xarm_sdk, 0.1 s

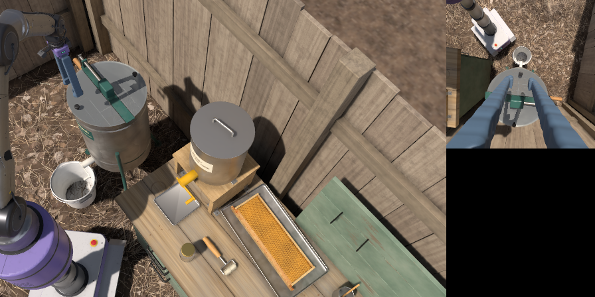R 751 -15 1143, 0 1 -100, 70 71 1, 60. Camera -337 -641 2837, 45 -6 -89, 9 -99 11
arm.set_servo_cartesian([751.1, -14.9, 1142.5, 179.7, -0.2, 135.4])
arm.set_gripper_position(271)

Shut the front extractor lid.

arm.set_servo_cartesian([749.4, -15.3, 1142.8, 179.7, -0.3, 135.4])
